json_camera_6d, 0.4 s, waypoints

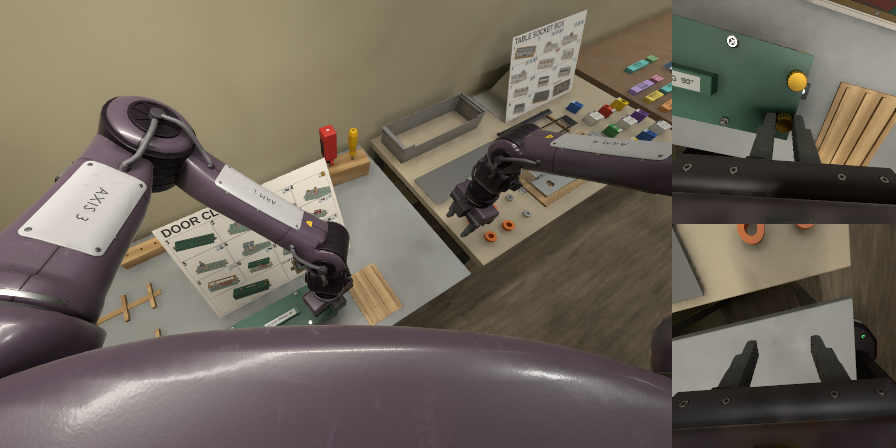R 339 -2 746, 0 50 87, 37 81 -46, 58. L -17 199 685, 0 49 87, 77 -56 31, 18. Base. Head 0 60. Camera 769, 0 -49 -87
{"right": {"position": [0.339, -0.002, 0.746], "rotation": [0.931, -0.318, 0.182, 0.366, 0.807, -0.463], "gripper": 0.058}, "left": {"position": [-0.017, 0.199, 0.685], "rotation": [-0.642, -0.666, 0.380, 0.767, -0.560, 0.314], "gripper": 0.018}, "base": [0.000, 0.000, 0.000], "head": [0.000, 1.049]}

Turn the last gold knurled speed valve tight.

{"right": {"position": [0.339, -0.002, 0.746], "rotation": [0.931, -0.317, 0.182, 0.366, 0.807, -0.463], "gripper": 0.058}, "left": {"position": [-0.018, 0.199, 0.685], "rotation": [-0.643, -0.665, 0.380, 0.766, -0.560, 0.317], "gripper": 0.033}, "base": [0.000, 0.000, 0.000], "head": [0.000, 1.047]}
